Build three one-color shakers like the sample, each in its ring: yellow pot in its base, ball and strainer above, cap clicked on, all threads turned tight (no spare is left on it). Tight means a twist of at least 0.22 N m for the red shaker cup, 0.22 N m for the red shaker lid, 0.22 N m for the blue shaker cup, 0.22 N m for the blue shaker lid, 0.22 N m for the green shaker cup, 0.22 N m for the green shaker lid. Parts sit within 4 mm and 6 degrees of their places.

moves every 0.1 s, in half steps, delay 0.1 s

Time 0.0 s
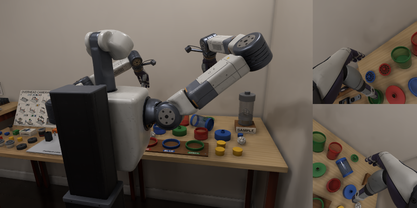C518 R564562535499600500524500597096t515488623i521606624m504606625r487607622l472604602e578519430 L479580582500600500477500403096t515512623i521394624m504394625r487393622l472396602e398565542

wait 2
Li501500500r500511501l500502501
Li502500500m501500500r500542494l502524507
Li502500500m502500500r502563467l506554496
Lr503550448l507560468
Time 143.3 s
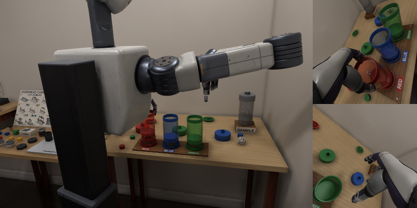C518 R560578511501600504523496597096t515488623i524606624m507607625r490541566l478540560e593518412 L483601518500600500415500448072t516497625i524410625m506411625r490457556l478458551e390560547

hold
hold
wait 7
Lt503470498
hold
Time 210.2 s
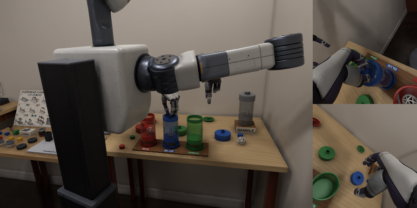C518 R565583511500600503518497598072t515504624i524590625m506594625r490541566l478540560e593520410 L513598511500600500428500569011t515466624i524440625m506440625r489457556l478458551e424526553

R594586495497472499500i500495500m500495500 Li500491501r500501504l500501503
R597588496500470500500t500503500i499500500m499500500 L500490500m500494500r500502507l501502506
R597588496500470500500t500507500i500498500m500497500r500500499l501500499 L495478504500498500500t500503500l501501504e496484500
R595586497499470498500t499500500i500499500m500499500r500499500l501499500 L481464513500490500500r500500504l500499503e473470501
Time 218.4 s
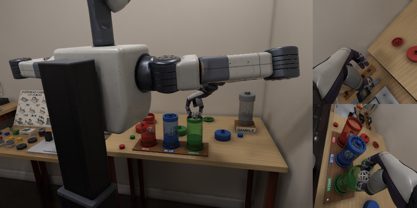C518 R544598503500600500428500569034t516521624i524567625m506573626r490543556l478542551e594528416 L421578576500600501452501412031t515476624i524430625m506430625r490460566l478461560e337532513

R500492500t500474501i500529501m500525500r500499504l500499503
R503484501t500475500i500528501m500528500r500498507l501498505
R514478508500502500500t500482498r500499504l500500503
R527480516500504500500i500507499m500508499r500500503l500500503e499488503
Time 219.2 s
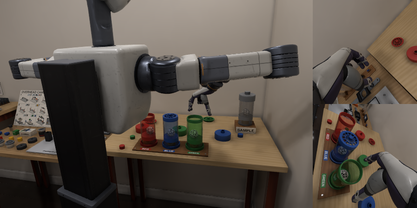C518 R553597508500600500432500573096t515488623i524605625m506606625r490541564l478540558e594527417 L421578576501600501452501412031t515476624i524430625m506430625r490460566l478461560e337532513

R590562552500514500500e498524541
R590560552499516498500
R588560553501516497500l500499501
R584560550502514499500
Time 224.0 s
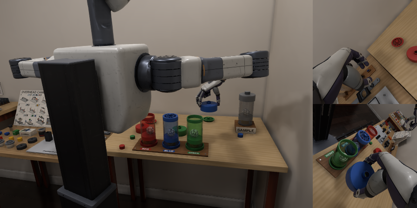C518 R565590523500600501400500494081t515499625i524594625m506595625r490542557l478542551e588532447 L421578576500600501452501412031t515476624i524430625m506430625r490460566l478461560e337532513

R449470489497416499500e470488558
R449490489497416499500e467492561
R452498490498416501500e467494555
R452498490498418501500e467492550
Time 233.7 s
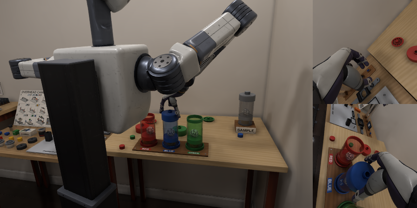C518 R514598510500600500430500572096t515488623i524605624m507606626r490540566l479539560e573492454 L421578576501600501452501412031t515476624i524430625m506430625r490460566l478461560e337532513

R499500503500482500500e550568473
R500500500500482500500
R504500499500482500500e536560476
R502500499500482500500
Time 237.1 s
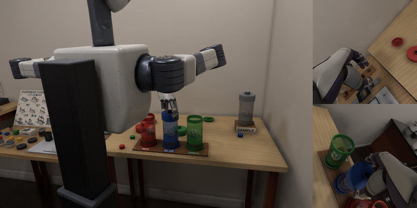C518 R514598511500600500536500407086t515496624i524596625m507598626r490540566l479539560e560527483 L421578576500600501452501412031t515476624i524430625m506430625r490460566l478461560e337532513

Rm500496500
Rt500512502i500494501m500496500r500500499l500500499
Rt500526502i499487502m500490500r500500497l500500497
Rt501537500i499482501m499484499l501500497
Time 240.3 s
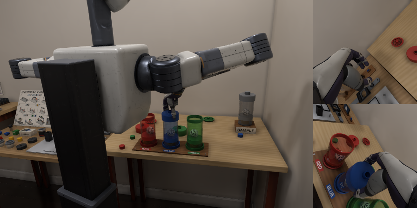C518 R514599510500600500475500597082t515498625i524594626m506595625r490543556l478542551e587521447 L421578576501600501452501412031t515476624i524430625m506430625r490460566l478461560e337532513

R500546500498568501500t501534499i499484501m500485499
R502540499496590501500e456560582
R500530500496610501500e437558600
R500528500497620499500e428564601
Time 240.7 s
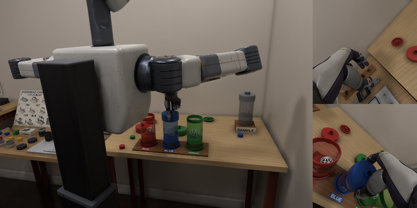C518 R514602511499600501527499596081t513498625i524594626m506595625r490543556l478542551e583530458 L421577575500600501452501412031t515476624i524430625m506430625r490460566l478461560e337532513

R500526500496622500500e417536599
R501526497496622500500e418490590
R503524497497598499500e429468569 Le500502500
R503524497497554499500e460484536
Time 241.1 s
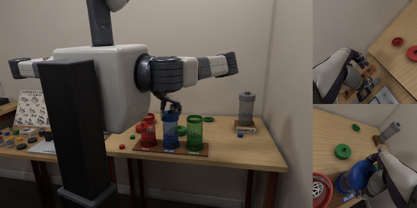C518 R514602511499600501589500545081t509499624i525594626m507595625r490543556l478542551e568534476 L421577575500600501452501412031t515476624i524430625m506430625r490460566l478461560e337532513

hold
hold
hold
R501518497t505525501i498488501m499488500e493500505
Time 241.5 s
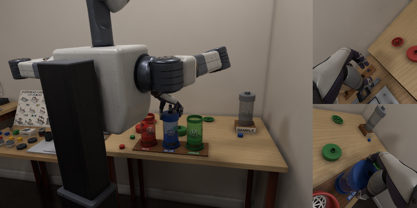C518 R514602511500600501597499524081t509499624i525594626m507595625r490543556l478542551e564530480 L421577576501600501452501412031t515476624i524430625m506430625r490460566l478461560e337532513

R500512500t501509501i499496500m500496500e492492507
R500506500t499499500i500501500m500501500e491482505 Le500500500
R500502500t499497500i500503500m500503500e491480505
R499500498t500496500i500505501m500505500e494486502
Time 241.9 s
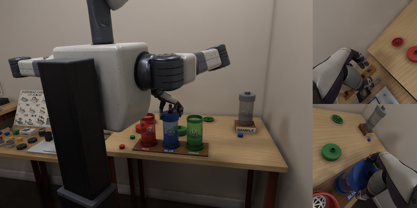C518 R514602511500600500597500523084t509497624i526595625m507596624r490543556l478542551e563528481 L421577576501600501452501412031t515476624i524430625m506430625r490460566l478461560e337531513

Rt504492499i499505500m500511500r500498504l500499501
Rt506492498i498504499m500508500r500499504l501498505
R500498500t508494499i497506498r500498507l500499504
R500490500t504499500i498506498m499500501l500499503e498488501
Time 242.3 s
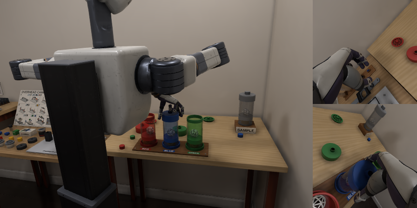C518 R514602511500600500597500523096t512488623i525602625m507606625r490541559l478540553e562526481 L421578576501600501452501412031t515476624i524430625m506430625r490460566l478461560e337533513

R500478500i499503499r500500503l500500502e496468500
R500460500i500499500r500500502e495446498
R500448500r500500502l501500502e492436495
R500450500r500500502e491438493
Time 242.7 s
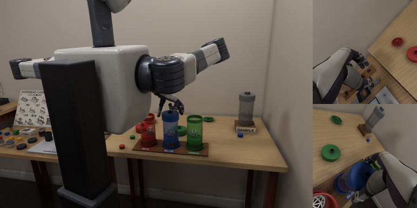C518 R514598511500600500597500523096t516487623i523607624m506606626r490541564l478540557e561520481 L421578576500600501452501412031t515476624i524430625m506430625r490460566l478461560e337533513

R500468500l500500502e491454493
R500482500r500500501e494474496
hold
Rl501499501
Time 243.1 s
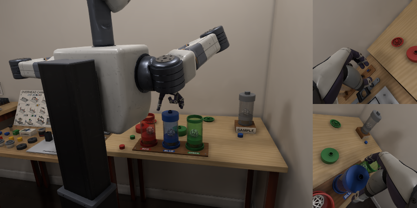C518 R514590511500600500597500523096t516487623i523606624m506606626r490541566l478540559e560510480 L421578576500600501452501412031t515476624i524430625m506430625r490460566l478461560e337532513

hold
hold
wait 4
R514496503500502500500t499505501i501497501m500498499
R534492507500506500500t499517502i500483502m500488500
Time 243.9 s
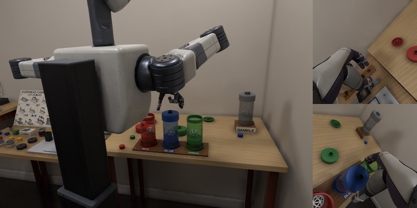C518 R514590511500600500597500523096t516488623i523606624m506606626r490540566l479539560e560510480 L421578576500600501452501412031t515476624i524430625m506430625r490460566l478461560e337532513

R564484513500512500500
R587480517500516500500t500513500i500487500m500488500
R606474521500518500500t500510500i500490500m500488500
R615472522500520500500t500512500i500489500m500488500e551484435
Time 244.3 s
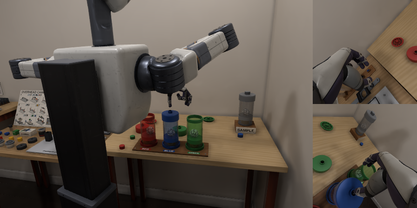C518 R528586514500600500599500514069t515506625i523588625m506592625r490540566l479539560e567509473 L421578576501600501452501412031t515476624i524430625m506430625r490460566l478461560e337532513

R619474522500522500500t500506500i500496500m500488500e542488440
R617480523500522500500t500503500i500496500m500495500e538496446
R617488523501522497500t500502500i500497500m500495500e532502454
R620494524501522497500t500503500e526506461
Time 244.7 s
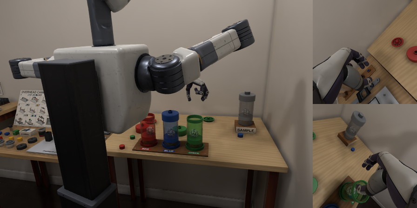C518 R551582518499600500600501500051t515514625i523580626m506580625r490540566l479539560e577507460 L421578576501600501452501412031t515476624i524430625m506430625r490460566l478461560e337532513

R619502522499520498500t500506499i500497499m500496499r500500499l500500499e521512471
R615510524500520500500t500500499i500499500m500499500r499500500l500501500e518518479
R606530521500520500500t500499500r499500500e511524494
R594552519502522499500t500498500r500500501
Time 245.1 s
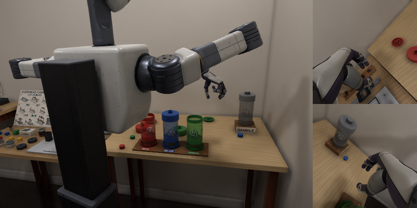C518 R575583523499600500599501485045t515517624i523577625m506577625r490540566l479539559e581509454 L421578576501600501452501412031t515476624i524430625m506430625r490460566l478461560e337532513

R585572518501522497500
R578588516501520497500l500499500
R576594515500520500500
R576596515500520500500e488562536
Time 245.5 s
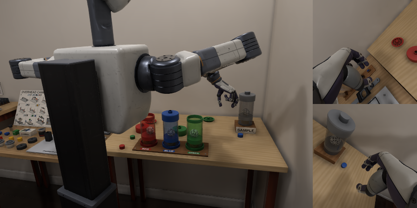C518 R593598526500600500596500471046t515516624i523577626m506577625r490540567l479539560e582518456 L421578576500600501452501412031t515476624i524430625m506430625r490460566l478461560e337532513

R576594517502522499500e482564539
R575594517501520497500e475568541 Le499500498
R562588513501518497500e471570543
R547578511500514500500
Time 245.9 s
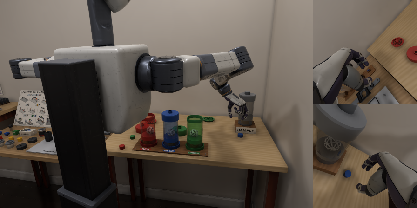C518 R608616529500600499590500457046t515516624i523577626m506577625r490540567l478539560e579531464 L421578576500600501452501412031t515476624i524430625m506430625r490460566l478461560e337532513

R529558509502508499500
R513536506502504499500
R505518502
hold
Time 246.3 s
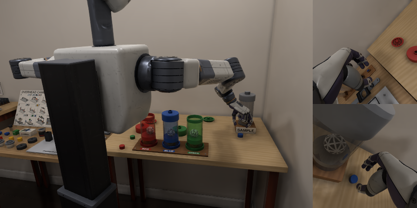C518 R614627530500600500588500452046t515516624i523577626m506577625r490540567l478539560e574542469 L421578576500600501452501412031t515476624i524430625m506430625r490460566l478461560e337532513

R500500500
hold
hold
R500514500
R498530501
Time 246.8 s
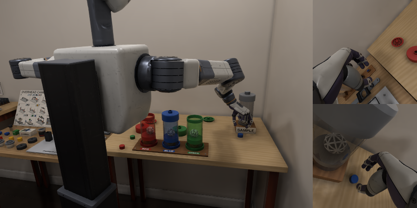C518 R614627530500600500588500452046t515516624i523577626m506577625r490540567l478539560e573543470 L421578576500600501452501412031t515476624i524430625m506430625r490460566l478461560e337532513

R498550501
R499560503
R498554501
R498538501
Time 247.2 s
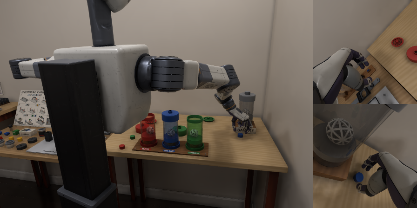C518 R614638530500600500588500452046t515516624i523577626m506577625r490540567l478539560e570549472 L421578576500600501452501412031t515476624i524430625m506430625r490460566l478461560e337532513

R500518500
hold
R500500500
hold
hold
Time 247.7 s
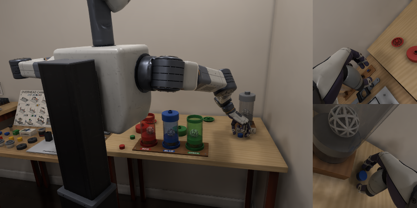C518 R613641530500600500588500452046t515516624i523577626m506577625r490540567l478539560e568553473 L421578576500600501452501412031t515476624i524430625m506430625r490460566l478461560e337532513

Rt500505500i500495500m500495500
hold
Ri500494500m500495500
Rt500504500i500494500m500495500
Ri500494500m500495500
